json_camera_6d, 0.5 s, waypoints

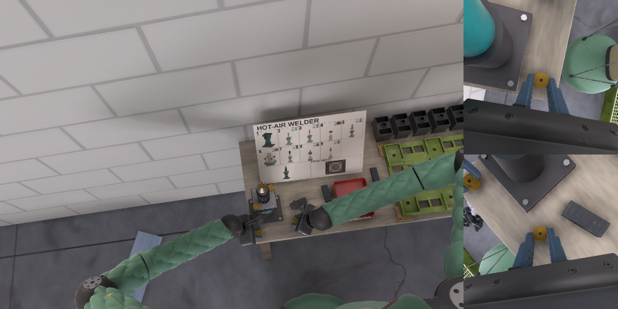R 257 265 1600, -28 20 94, 39 -87 30, 23. L 104 313 1600, 52 27 81, 12 92 -38, 23. Camera 1621, -11 -37 -92
{"right": {"position": [0.257, 0.265, 1.600], "rotation": [-0.875, -0.454, -0.166, 0.393, -0.868, 0.305], "gripper": 0.023}, "left": {"position": [0.104, 0.313, 1.600], "rotation": [0.846, -0.291, -0.448, 0.115, 0.918, -0.379], "gripper": 0.023}}

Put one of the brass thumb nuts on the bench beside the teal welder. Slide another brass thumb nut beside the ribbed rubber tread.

{"right": {"position": [0.258, 0.267, 1.602], "rotation": [-0.873, -0.455, -0.174, 0.392, -0.869, 0.302], "gripper": 0.034}, "left": {"position": [0.104, 0.314, 1.601], "rotation": [0.845, -0.291, -0.448, 0.115, 0.918, -0.380], "gripper": 0.034}}
